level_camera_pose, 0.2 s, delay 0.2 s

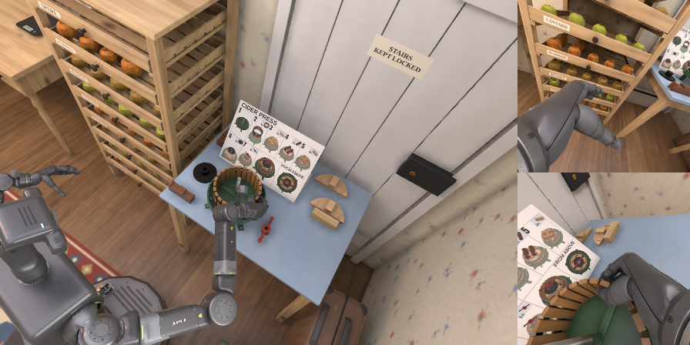R 141 1102 597, 15 56 81, 93 20 -30, 6, tips 15 36 123, 19 56 125, 5 59 124, -12 59 121, -28 55 109. L -646 1202 669, 81 57 -15, -18 0 -98, 96, tips 15 12 123, 21 -106 124, 4 -106 125, -13 -107 122, -28 -104 102. Base. Camera 1225, 11 83 54, 99 -13 0
R535776399515556581593520470006t500500500i500500500m500500500r500500500l500500500 L338801417581557485482500402096t500500500i500500500m500500500r500500500l500500500 B500500500

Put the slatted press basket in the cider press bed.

R535776399514556581593520470011t500497501i500502500m500504500r500504500l500504500
